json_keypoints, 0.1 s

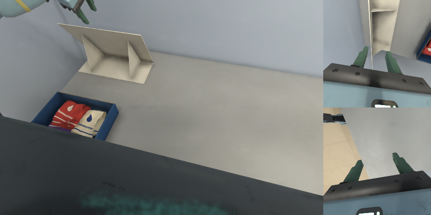R 409 -340 371, 1 0 -100, 100 1 1, 81. L 631 415 369, 45 16 -88, -88 21 -42, 47. Base. Head 14 55. Camera 127 17 614, 56 14 -82, 24 -97 0
{"right": {"points": [408.4, -340.1, 491.3, 359.1, -340.9, 370.9, 459.7, -340.1, 371.8]}, "left": {"points": [577.0, 395.4, 474.0, 601.4, 421.9, 354.7, 661.0, 407.6, 382.8]}, "base": [0.0, 0.0, 0.000], "head": [0.246, 0.961]}

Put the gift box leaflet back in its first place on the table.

{"right": {"points": [408.4, -340.0, 491.5, 359.1, -340.8, 371.1, 459.6, -340.0, 371.9]}, "left": {"points": [592.5, 405.6, 466.3, 619.8, 433.9, 348.0, 679.1, 427.8, 379.5]}, "base": [0.0, 0.2, 0.000]}
